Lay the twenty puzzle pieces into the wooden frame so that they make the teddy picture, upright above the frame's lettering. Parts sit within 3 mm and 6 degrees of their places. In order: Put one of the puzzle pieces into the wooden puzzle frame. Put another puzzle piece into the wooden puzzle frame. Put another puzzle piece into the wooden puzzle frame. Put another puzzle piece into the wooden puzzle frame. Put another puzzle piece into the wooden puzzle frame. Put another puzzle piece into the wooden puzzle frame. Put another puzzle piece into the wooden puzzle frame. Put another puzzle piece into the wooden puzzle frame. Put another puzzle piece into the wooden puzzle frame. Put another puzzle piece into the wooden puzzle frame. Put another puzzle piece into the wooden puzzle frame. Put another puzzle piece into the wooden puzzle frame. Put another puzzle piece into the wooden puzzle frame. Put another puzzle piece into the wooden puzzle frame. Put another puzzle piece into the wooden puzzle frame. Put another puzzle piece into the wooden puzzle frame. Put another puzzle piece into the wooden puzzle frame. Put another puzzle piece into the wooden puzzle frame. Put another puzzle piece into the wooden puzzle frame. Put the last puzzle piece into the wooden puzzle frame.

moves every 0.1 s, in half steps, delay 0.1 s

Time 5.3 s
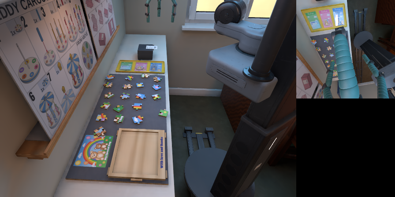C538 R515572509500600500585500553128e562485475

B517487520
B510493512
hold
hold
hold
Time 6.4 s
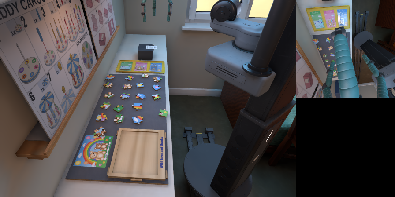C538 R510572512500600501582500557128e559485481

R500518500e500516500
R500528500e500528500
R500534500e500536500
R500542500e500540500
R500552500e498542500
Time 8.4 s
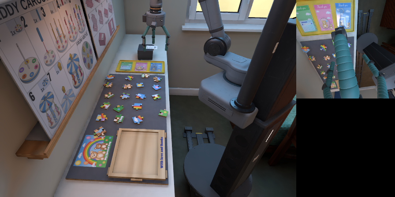C538 R510614512500600500582500557128e559525481

R500540500e500540500
R500540500e500540500
R500540500e500540500
R500536500e502540500
R500528500e504540497
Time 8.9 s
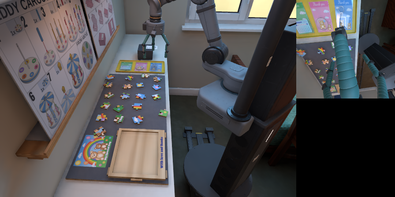C538 R510625512500600501582500557128e559536481

R500516500e502526498
hold
hold
hold
hold
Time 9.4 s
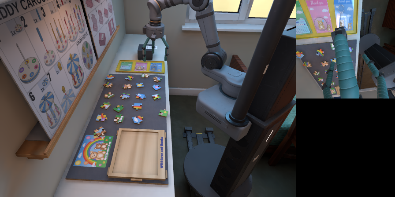C538 R510628512500600501582500557128e559542481

hold
R498502488500504500460
R491502473500508500460
R481502446500514500460
R474506421500520500460
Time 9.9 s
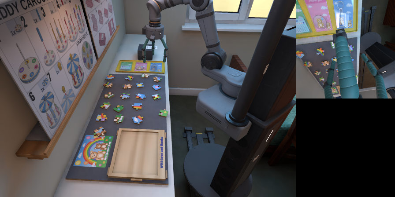C538 R509629508500600500584500554117e559541479

R467516400500526500460
R463526389500530500460
R462534385500532500464
R462540385500532500500
R463542387500530500500
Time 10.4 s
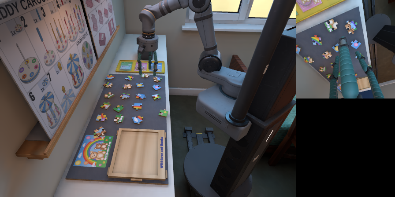C538 R500635479500600501595500530072e554540466

R463544391500530500500
R468540406498526502500
R475536425498522502500
R483528450498516502500
R491522469500508502500
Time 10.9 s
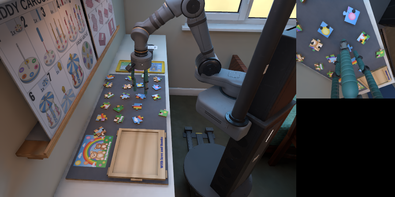C538 R492646453499600501600500506059e543542453

R496514487500504500500
R499506496
R498502500
hold
hold
R500504500498500502500
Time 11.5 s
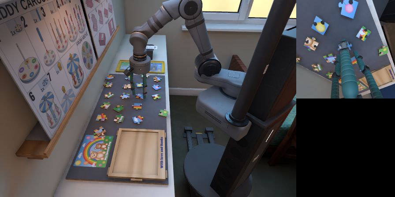C538 R491649451500600501600500503059e540543450

R498510498
R500514498498500502500
R500516498
R500514500
R500512502
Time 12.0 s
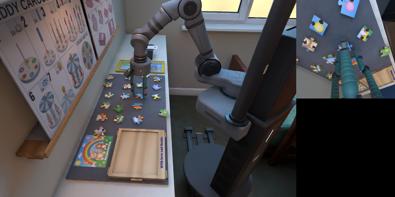C538 R490651450498600500600502503059e540543451

hold
hold
hold
R500500500500500500482
hold
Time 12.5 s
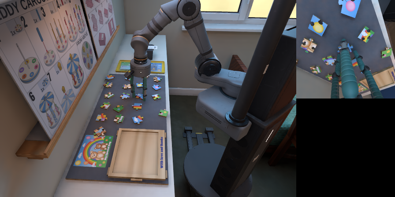C538 R490653450498600500600502503059e539544451

hold
hold
hold
hold
hold
